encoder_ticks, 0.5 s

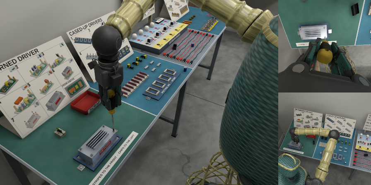R joints 109 12 78 110 -74 -77 -64, 561 177 216, 0 0 -100, -37 -93 0, 31. Torso joints 635. Base. Camera 197 647 726, 37 -69 -62, -87 -49 3
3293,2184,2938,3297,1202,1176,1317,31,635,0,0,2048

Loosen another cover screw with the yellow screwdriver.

3240,2194,2987,3297,1169,1122,651,25,636,0,0,2048
